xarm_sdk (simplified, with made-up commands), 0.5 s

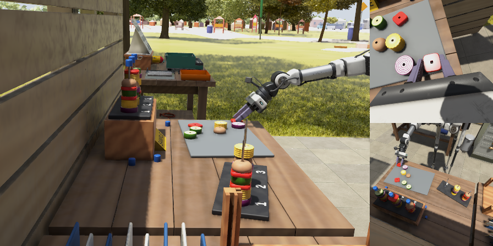R 635 -544 28, 68 -21 -71, -30 -95 0, 41. Base. Camera 1359 780 403, -34 -90 -26, -94 34 3
arm.set_servo_cartesian([635.2, -544.2, 28.1, 179.9, -45.0, -17.3])
arm.set_gripper_position(314)
base.move(0.0, 0.0, 0.0)

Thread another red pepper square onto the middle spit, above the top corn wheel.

arm.set_servo_cartesian([638.7, -538.0, 76.1, 179.9, -45.0, -17.3])
arm.set_gripper_position(294)
base.move(-0.1, 0.1, 0.0)
